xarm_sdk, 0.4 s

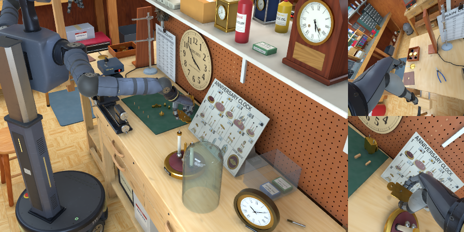R 191 -725 177, 2 -2 -100, 87 -50 2, 39, tips 15 19 124, 24 73 126, 7 74 125, -10 42 56, -22 42 51. L 540 175 457, 0 0 -100, -100 0 0, 96, tips 15 12 123, 21 -106 124, 4 -106 125, -13 -107 122, -28 -104 102. Base. Camera -1114 -1381 1111, 74 40 -54, 48 -88 0
right.set_servo_cartesian([191.0, -725.1, 177.4, 178.6, 0.5, 60.1])
right.set_gripper_position(347)
right.move_thumb(15.0, 19.2, 124.4)
right.move_index(24.2, 73.0, 125.7)
right.move_middle(6.6, 73.8, 125.3)
right.move_ring(-10.0, 42.2, 56.1)
right.move_little(-21.8, 41.9, 50.8)
left.set_servo_cartesian([540.3, 175.1, 457.4, -180.0, 0.0, -90.0])
left.set_gripper_position(850)
left.move_thumb(15.1, 12.0, 123.1)
left.move_index(21.1, -105.7, 124.2)
left.move_middle(4.0, -106.2, 125.3)
left.move_ring(-12.5, -106.9, 121.5)
left.move_little(-28.1, -104.4, 102.2)
base.move(0.0, 0.0, 0.0)

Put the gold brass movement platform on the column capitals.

right.set_servo_cartesian([110.0, -776.6, 207.9, 178.7, 0.6, 60.1])
right.set_gripper_position(215)
right.move_thumb(15.9, 31.0, 122.4)
right.move_index(23.4, 66.3, 124.7)
right.move_middle(6.3, 68.4, 124.0)
right.move_ring(-10.5, 41.7, 56.7)
right.move_little(-21.2, 41.2, 51.3)
left.set_servo_cartesian([540.6, 175.5, 456.3, -180.0, 0.0, -90.0])
